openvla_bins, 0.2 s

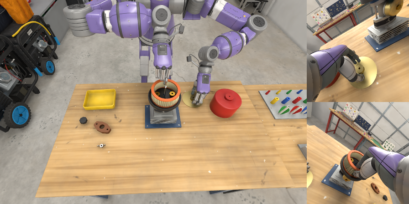R 44 -88 597, 0 72 70, 4 70 -72, 0, tips 15 35 124, 17 55 126, 6 44 70, -10 40 61. L 213 -25 775, -15 58 80, -3 -81 58, 46, tips 15 -17 124, 24 -77 126, 6 -78 125, -10 -41 65. Base. Camera 631, 1 -59 -81

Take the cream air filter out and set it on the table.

128 128 128 128 128 128 0 128 128 128 128 128 128 128 128 127 128 128 127 128 119 116 128 128 128 123 128 128 128 128 128 128 128 128 128 128 128 128 128 128 128
